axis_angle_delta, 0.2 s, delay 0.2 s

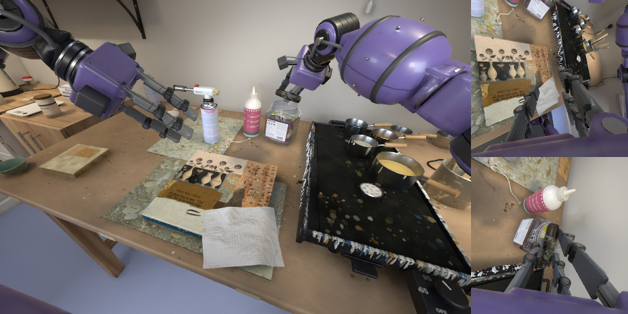R 876 59 220, 60 33 -73, 78 -5 62, 25. L 484 248 251, 36 -63 -69, 3 -73 68, 45. Camera 207 28 429, 75 26 -61, 33 -95 0

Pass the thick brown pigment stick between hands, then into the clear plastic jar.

right position: 4.7 -0.1 -1.4; rotation: -0.86 -0.38 0.33 14.8; gripper: 1.9
left position: 0.0 0.0 0.0; rotation: -0.90 -0.04 -0.44 0.1
